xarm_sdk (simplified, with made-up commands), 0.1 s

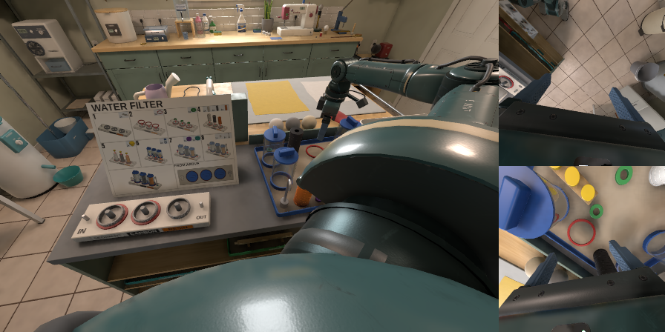R 307 -668 999, 2 1 -100, -35 94 0, 98. L 330 419 1206, 0 0 -100, 0 100 0, 110. Base. Head -45 46. Camera 86 -57 1403, 49 -49 -72, -71 -71 0
right.set_servo_cartesian([306.8, -668.3, 999.4, 180.0, 1.1, -159.7])
right.set_gripper_position(757)
left.set_servo_cartesian([330.0, 419.0, 1206.5, -179.9, 0.1, -179.9])
left.set_gripper_position(850)
base.move(0.0, 0.0, 0.0)
head.move(-44.9, 45.7)

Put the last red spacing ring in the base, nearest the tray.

right.set_servo_cartesian([306.8, -669.7, 950.4, 180.2, 1.1, -159.7])
left.set_servo_cartesian([330.1, 418.9, 1206.2, -180.0, 0.0, -179.9])
head.move(-44.8, 45.7)
